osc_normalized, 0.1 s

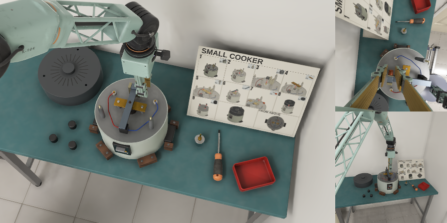R 788 -448 979, 0 0 -100, -100 0 0, 30. Base. Camera 168 -679 2141, 43 10 -90, 24 -97 0

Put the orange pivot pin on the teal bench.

[0.000, 0.000, 0.000, 0.000, 0.000, 0.000, 1.00, 0.000, 0.000, 0.000]
